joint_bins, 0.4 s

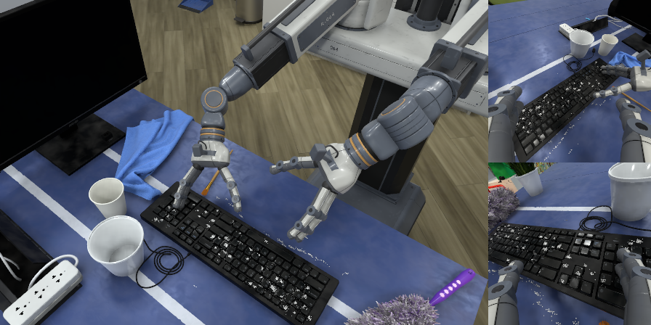R joints 15 67 94 62 -43 17, 672 -187 805, 68 44 -58, 41 -89 -20, 126, tips 0 -75 146, 12 74 147, -12 73 147. L joints -5 86 52 36 -52 42, 650 4 954, 53 -51 -68, -65 -76 5, 126, tips 0 75 145, 12 -74 147, -12 -74 147. Torso joints 642. Camera 1035 192 1516, -54 -41 -74, -60 80 0

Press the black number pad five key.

128 129 126 127 129 131 255 128 128 128 128 128 128 128 128 128 128 128 128 128 128 128 255 128 128 128 128 128 128 128 128 128 128
